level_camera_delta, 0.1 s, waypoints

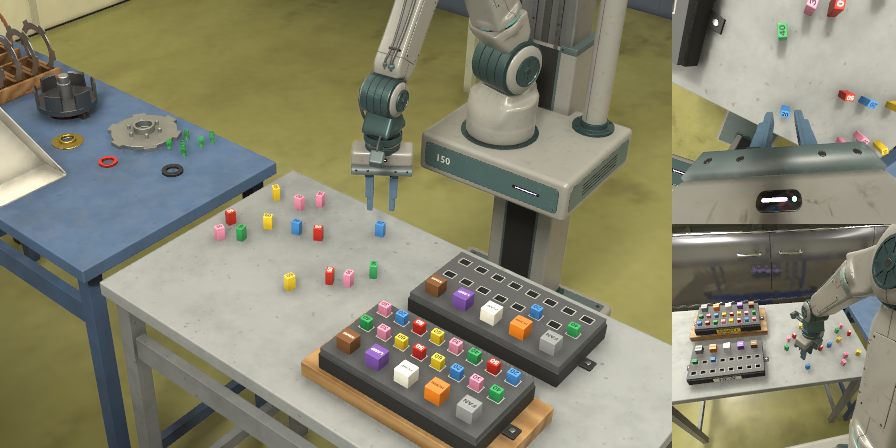R 85 1020 1557, 0 100 -1, -100 0 7, 29. Camera 1107, 0 57 82, 100 0 0

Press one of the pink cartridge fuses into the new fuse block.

R439502565500520500500
